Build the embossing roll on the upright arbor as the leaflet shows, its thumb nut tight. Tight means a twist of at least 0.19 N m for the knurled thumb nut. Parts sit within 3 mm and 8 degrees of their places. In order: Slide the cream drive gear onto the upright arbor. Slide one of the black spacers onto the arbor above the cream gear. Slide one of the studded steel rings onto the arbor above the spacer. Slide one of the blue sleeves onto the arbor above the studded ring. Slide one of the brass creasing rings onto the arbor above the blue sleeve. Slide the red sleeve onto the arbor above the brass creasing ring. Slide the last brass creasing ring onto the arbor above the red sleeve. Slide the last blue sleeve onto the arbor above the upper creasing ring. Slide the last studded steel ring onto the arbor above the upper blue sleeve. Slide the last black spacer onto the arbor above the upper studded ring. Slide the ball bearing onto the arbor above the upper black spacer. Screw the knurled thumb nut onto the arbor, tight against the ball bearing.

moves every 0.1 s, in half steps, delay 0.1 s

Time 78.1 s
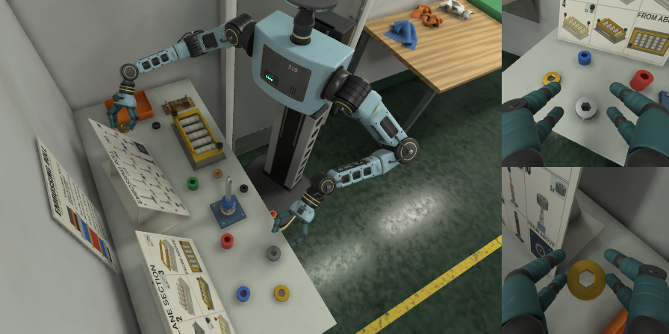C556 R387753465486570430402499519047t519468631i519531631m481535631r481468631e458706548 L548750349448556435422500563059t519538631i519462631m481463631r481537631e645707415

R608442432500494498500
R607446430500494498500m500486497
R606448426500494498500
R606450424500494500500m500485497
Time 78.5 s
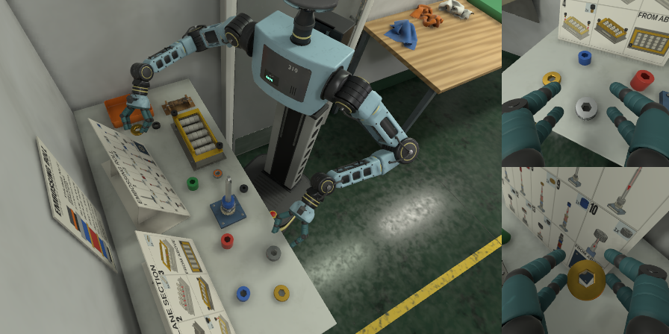C556 R406743453488571430401499517047t519468631i519531631m481534631r481468631e460704552 L548750349448556435422500563059t519538631i519462631m481463631r481537631e645707415

R605452421500494500500m500485497
R603450419498494498500m500485497r500513497
R601450420498494498500
R599448420498494498500m500484497r500514497
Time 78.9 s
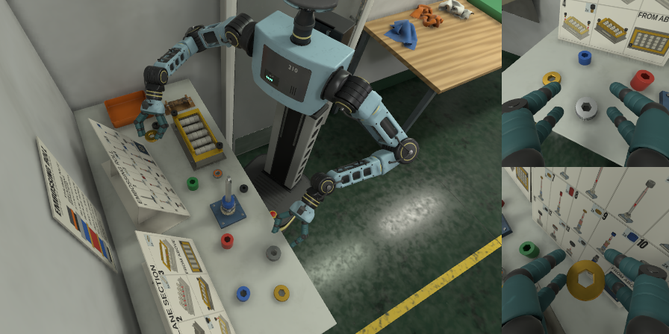C556 R424735439490571430401499514047t519468631i519531631m481533631r481467631e457705547 L548750349448556435422500563059t519538631i519462631m481463631r481537631e645707415

R599448422500494500500
R601448421r500515498
R603450423500494500500m500484497
R603450423498494498500m500483497
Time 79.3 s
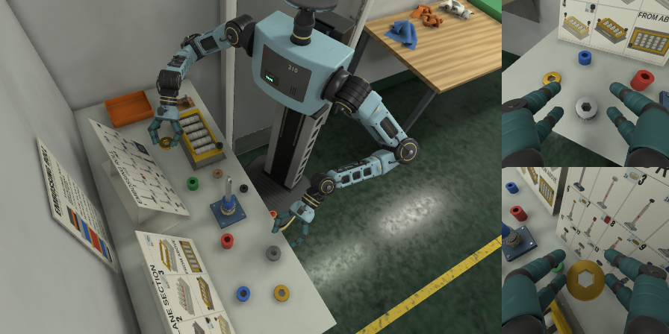C556 R442726424492571430401499511047t519468631i519531631m481533631r481467631e453711533 L548750349448556435422500563059t519538631i519462631m481463631r481537631e645707415

R604450425498494498500r500516497
R604450427498494498500
R604450427500494500500m500483497
R604452427500494500500r500517497
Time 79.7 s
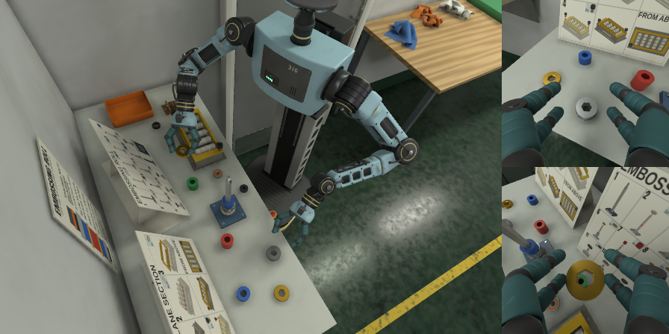C556 R460718410494571430400500508047t519468631i519531631m481533631r481467631e454716512 L548750349448556435422500563059t519538631i519462631m481463631r481537631e645707415

R605452429500494500500
R605454429498494498500m500482496
R607454430498494498500r500518496
R605460429498494498500e538478389
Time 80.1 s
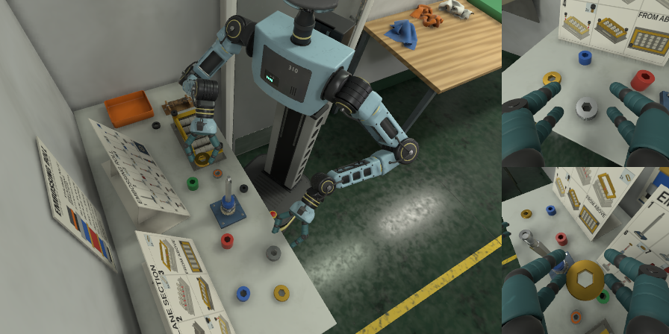C556 R479710397497571430400500505047t519468631i519531631m481533631r481467631e459716490 L548751349448556435422500563059t519538631i519462631m481463631r481537631e645707416

R601466430r500519496e540472398
R578486437498496500500
R554504451m500481496
R526510471
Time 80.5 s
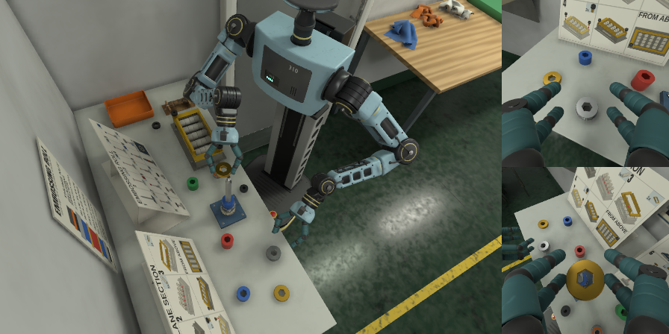C556 R496705384498571430400499502047t519468631i519531631m481533631r481467631e466712475 L548751349448556435422500563059t519538631i519462631m481463631r481537631e645707416

R510506490500498498500r500520496
hold
hold
Rm500480496r500521495
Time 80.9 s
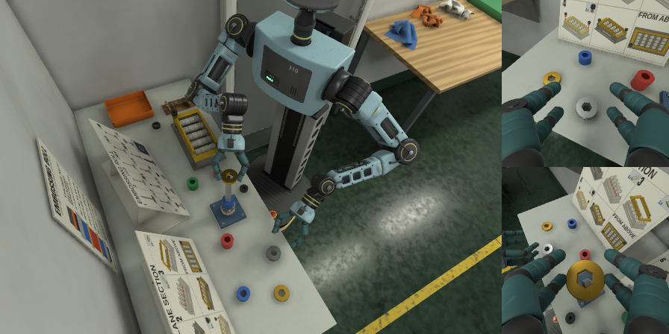C556 R498707381499571430400500501047t519468631i519531631m481533631r481467631e467712474 L548750349448556435422500563059t519538631i519462631m481463631r481537631e645707416

R499500504
R499502506
R498506509
R498510509r500522495
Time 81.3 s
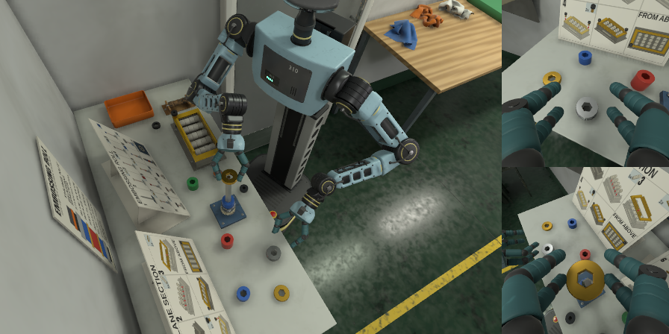C556 R498707381499571429400500501047t519468631i519531631m481533631r481467631e467712474 L548751349448556436422500563059t519538631i519462631m481463631r481537631e645707416

R499512506m500479495
R501510504
R500510502
R498510502m500478495r500522495
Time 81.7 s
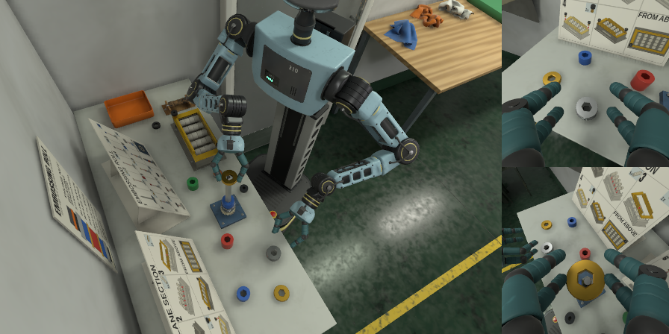C556 R498710382499571429400500501047t519468631i519531631m481533631r481467631e467713476 L548751349448556436422500563059t519538631i519462631m481463631r481537631e645707416

R499512504r500523495
R499512504
R501510504
R501510504m500477495r500523494
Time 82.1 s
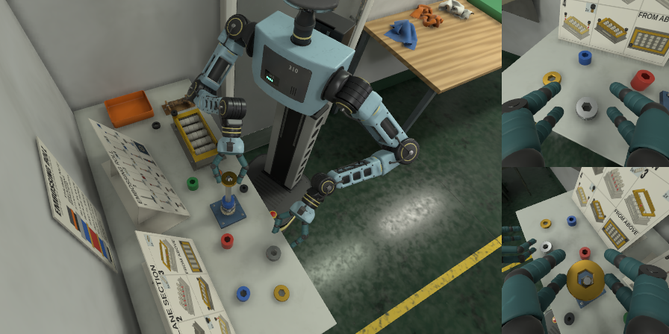C556 R498712382499571429400500501047t519468631i519531631m481533631r481467631e467714477 L548751349448556436422500563059t519538631i519462631m481463631r481537631e645707416

R501510504
R499510504498500500500
R498512502m500476494r500523494
R500512502r500524494
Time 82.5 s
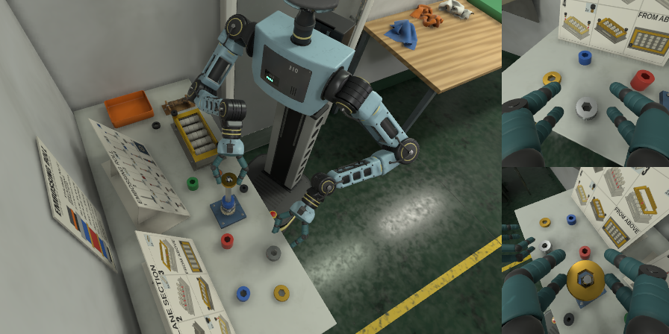C556 R498714382499570429400500501047t519468631i519531631m481533631r481468631e467715478 L548751349448556436422500563059t519538631i519462631m481463631r481537631e645707416

R500512502
R500512502
R500512502m500475494
hold
